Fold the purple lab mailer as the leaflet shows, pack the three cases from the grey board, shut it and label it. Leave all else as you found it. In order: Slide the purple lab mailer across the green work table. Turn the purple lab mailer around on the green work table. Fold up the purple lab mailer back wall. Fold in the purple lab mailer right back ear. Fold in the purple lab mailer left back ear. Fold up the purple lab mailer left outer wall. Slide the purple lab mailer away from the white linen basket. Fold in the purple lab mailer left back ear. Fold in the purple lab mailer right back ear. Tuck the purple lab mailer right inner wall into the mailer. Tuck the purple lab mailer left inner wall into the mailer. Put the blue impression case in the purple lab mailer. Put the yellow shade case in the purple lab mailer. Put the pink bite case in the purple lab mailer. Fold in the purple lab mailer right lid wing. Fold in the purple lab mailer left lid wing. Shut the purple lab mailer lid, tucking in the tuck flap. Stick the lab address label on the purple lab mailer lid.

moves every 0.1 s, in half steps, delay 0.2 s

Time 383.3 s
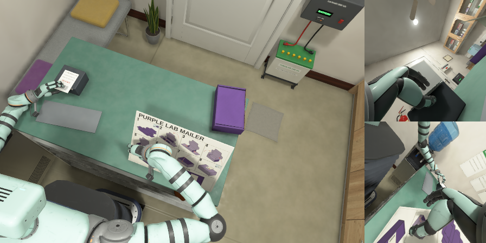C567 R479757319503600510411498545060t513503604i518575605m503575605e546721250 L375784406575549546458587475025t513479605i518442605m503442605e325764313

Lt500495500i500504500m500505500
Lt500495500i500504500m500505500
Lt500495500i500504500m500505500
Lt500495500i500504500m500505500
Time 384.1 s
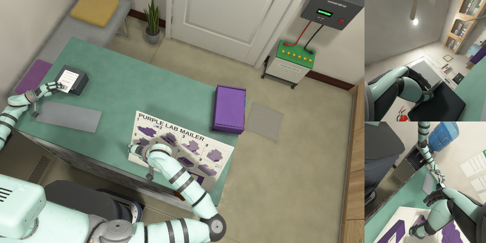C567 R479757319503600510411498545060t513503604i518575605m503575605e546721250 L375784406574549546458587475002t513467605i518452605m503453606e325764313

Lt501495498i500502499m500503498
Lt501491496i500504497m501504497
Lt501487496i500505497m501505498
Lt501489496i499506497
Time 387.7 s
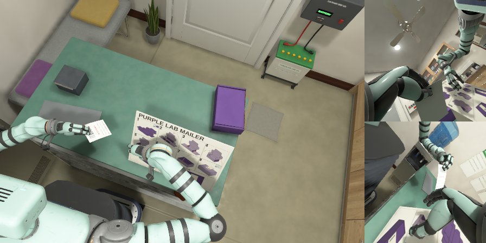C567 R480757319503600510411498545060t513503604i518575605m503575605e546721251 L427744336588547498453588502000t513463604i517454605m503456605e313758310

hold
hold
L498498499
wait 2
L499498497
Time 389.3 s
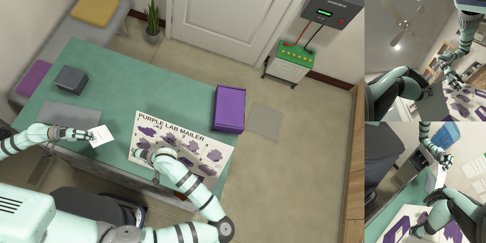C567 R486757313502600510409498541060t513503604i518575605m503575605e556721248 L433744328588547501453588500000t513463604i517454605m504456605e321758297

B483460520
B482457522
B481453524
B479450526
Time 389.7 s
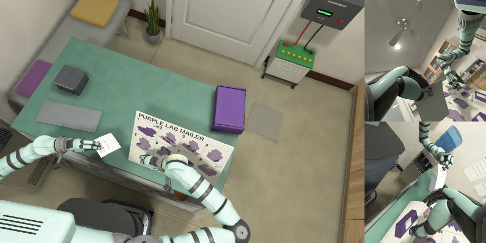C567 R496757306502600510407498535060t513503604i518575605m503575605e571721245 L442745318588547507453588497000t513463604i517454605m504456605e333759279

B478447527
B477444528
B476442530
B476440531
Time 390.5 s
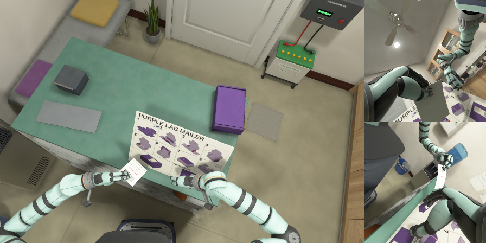C567 R530757288500600510402498518060t513503604i518575605m503575605e614721242 L475745290585547523454588488000t513463604i517454605m504456605e374759232

B473433534
B473433534
B473433534
B473433534
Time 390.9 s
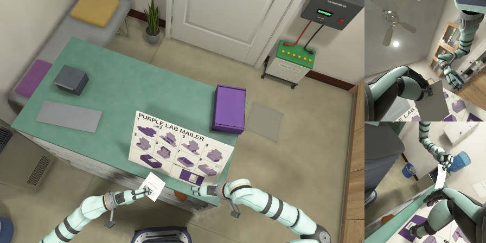C567 R551757280499600510400498507060t513503604i518575605m503575605e639721244 L496745276582547532456588483000t513463604i517454605m504456605e401759208

B474434534
B474436533
B474437532
B475438532
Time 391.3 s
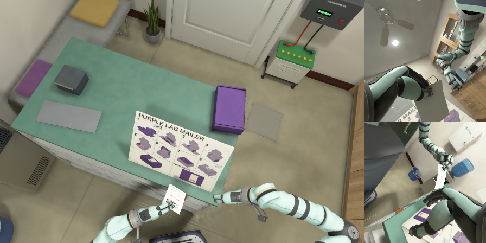C567 R575757275498600510400498495060t513503604i518575605m503575605e663721248 L521745264578547541458588478000t513463604i517454605m504456605e431759188

B476440531
B477443529
B478445528
B479448527
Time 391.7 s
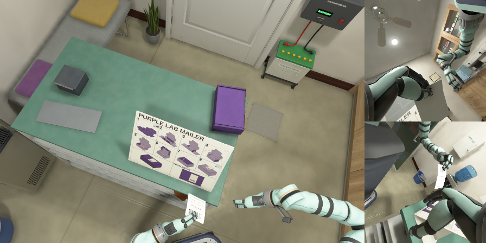C567 R592757273497600509401498487060t513503604i518575605m503575605e685721254 L539744258574547548460588475000t513463604i517454605m504456605e460759172

B480452525
B481455523
B482459521
B484462519
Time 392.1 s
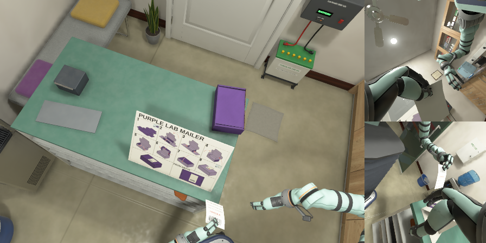C567 R610757272496600509402498478060t513503604i518575605m503575605e702721261 L558745252570547554462588471000t513463604i517454605m504456605e484759161

B486466517
B488471515
B490475513
B491479511
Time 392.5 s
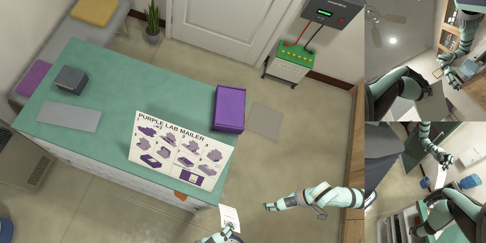C567 R621757272495600509404498473060t513503604i518575605m503575605e714721266 L570744250567548557464588469000t513463604i517454605m504456605e502759155

B493484508
B495489506
B497493504
hold
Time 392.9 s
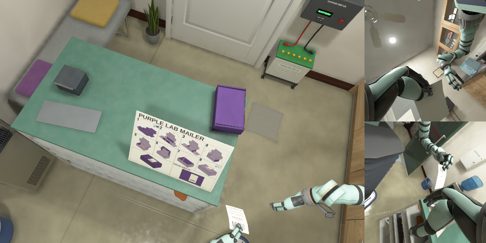C567 R625757273495600509404498471060t513503604i518575605m503575605e720721270 L576744249565547559464588468000t513463604i517454605m504456605e510759152

B500497502
B502493505
B503488508
B504483510
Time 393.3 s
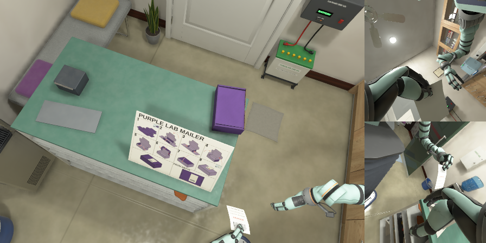C567 R625757273496600509405498470060t513503604i518575605m503575605e721721272 L575745249565547560465588468000t513463604i517454605m504456605e513759152

B505477514
B507472517
B508468520
B508464523
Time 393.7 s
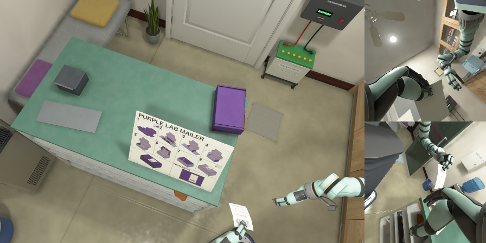C567 R629757280495599509406498466060t513503604i518575605m503575605e725721282 L581744254562547562466588467000t513463604i517454605m504456605e521759154

B510460525
B511456527
B512452530
B513448533
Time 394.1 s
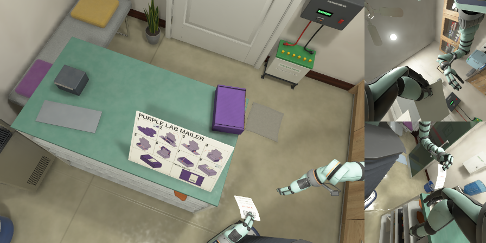C567 R634757292494600508409498459060t513503604i518575605m503575605e730721301 L588745262557547567469588464000t513463604i517454605m504456605e537759158

B514445535
B515442536
B515439538
B516438539
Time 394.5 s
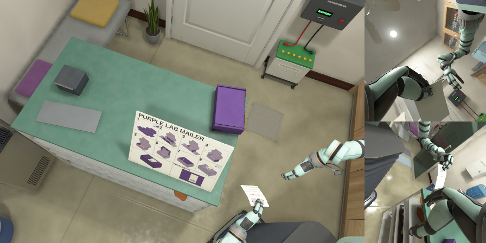C567 R642757312493600507414498448060t513503604i518575605m503575605e734721329 L599745277549547573474588461000t513463604i517454605m504456605e558759165

B517435541
B517433542
B518432543
B518432543
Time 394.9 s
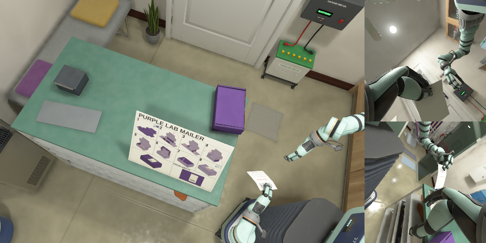C567 R646757330493600507421498439060t513503604i518575605m503575605e736721362 L608745291540547578478588458000t513463604i517454605m504456605e582759177

B518431543
B518430544
B518430544
Lt501493497 B518430544
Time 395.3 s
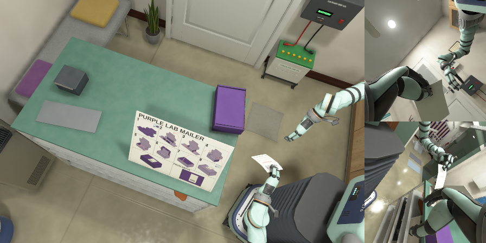C567 R648757354492600505430498429060t513503604i518575605m503575605e733721397 L616745309529547583484588455000t513463604i517454605m504456605e606759193

B518431543
B518432543
B518434542
B517436540
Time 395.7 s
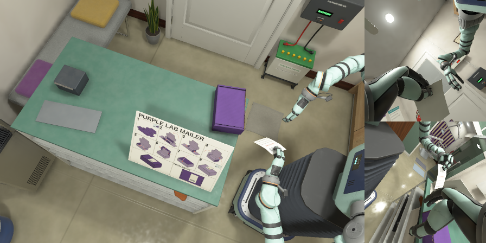C567 R647757377491600504440498420060t513503604i518575605m503575605e725721431 L621744329517547586490588454000t513463604i517454605m504456605e627759212

B516438539
B515441537
B514443536
B513446534
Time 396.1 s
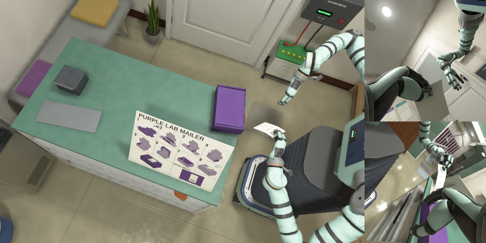C567 R643757401491600503452498412060t513503604i518575605m503575605e714721461 L623744349506547588497588453000t513464604i517454604m504456605e644759232

B513450531
B512453529
B511457527
B510461525
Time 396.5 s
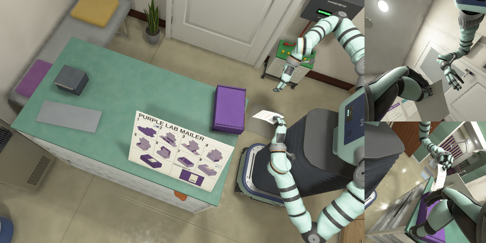C567 R638757416490600502460498408060t513503604i518575605m503575605e703721485 L624745363497547588501588453000t513464604i517454604m504456605e656759249

B508466522
B507470519
B506474516
B505479513
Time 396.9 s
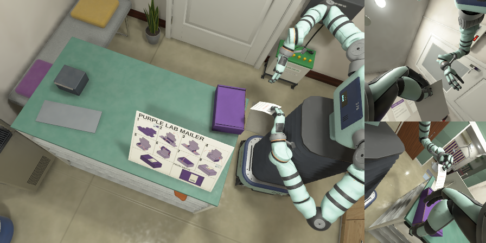C567 R634757426490600501466498406060t513503604i518575605m503575605e693721500 L623744372492547588504588453000t513464604i517454604m504456605e663759261

B504485510
B502489506
B501494503
hold
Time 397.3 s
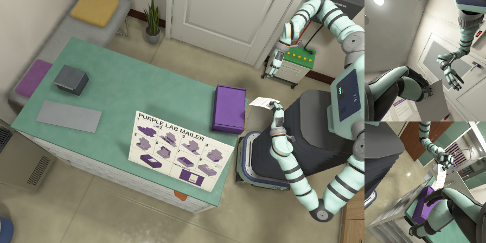C567 R632757431490600501469498405060t513503604i518575605m503575605e689721507 L622745377489547587506588453000t513464604i517454604m504456605e666759268

hold
hold
hold
hold
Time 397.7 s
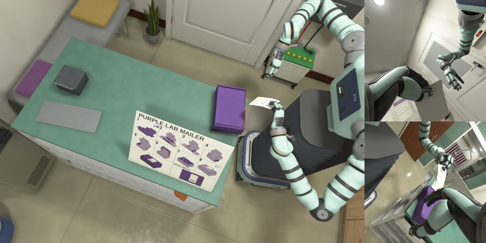C567 R632757430490600501469498405060t513503604i518575605m503575605e688721507 L622745376489547587506588453000t513464604i517454604m504456605e666759268

hold
hold
hold
hold
